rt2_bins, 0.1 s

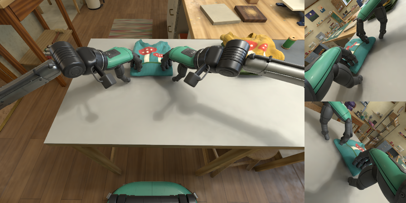R 519 -64 883, 24 21 -95, 72 62 32, 37, tips 15 21 124, 21 72 125, 4 72 125, -12 73 122, -28 75 109. L 515 69 883, 24 -22 -95, -71 62 -32, 37, tips 15 -21 124, 21 -73 125, 4 -73 125, -13 -72 122, -28 -75 109. Base. Head 0 46. Camera 151 0 1241, 56 0 -83, 0 -100 0

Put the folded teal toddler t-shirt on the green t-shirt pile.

0 129 129 128 130 125 128 177 127 130 128 128 126 128 128 127 128 128 126 128 128 126 128 129 127 128 126 125 128 175 128 127 128 128 129 128 128 130 128 128 130 128 128 130 128 128 128 128 128 128
